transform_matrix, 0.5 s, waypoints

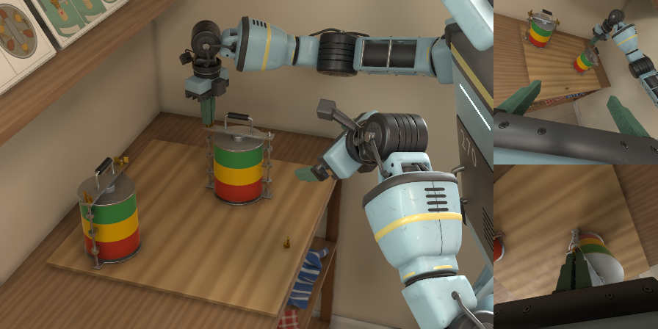R 589 -477 212, 0 -1 -100, -63 -78 0, 3. L 390 72 438, 33 -77 -55, -71 -59 38, 110. Base. Camera 579 1136 1074, -4 -85 -53, -100 5 0
right matrix: 0.776 -0.631 0.002 0.589 -0.631 -0.776 -0.005 -0.477 0.005 0.003 -1.000 0.212; gripper: 0.003
left matrix: 0.616 -0.714 0.333 0.390 -0.265 -0.586 -0.766 0.072 0.742 0.384 -0.550 0.438; gripper: 0.110
base: 0.000 0.000 0.000

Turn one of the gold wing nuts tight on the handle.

right matrix: 0.548 -0.836 0.002 0.589 -0.836 -0.548 -0.003 -0.477 0.003 -0.001 -1.000 0.210; gripper: 0.000
left matrix: 0.616 -0.713 0.335 0.390 -0.264 -0.588 -0.765 0.071 0.742 0.383 -0.550 0.438
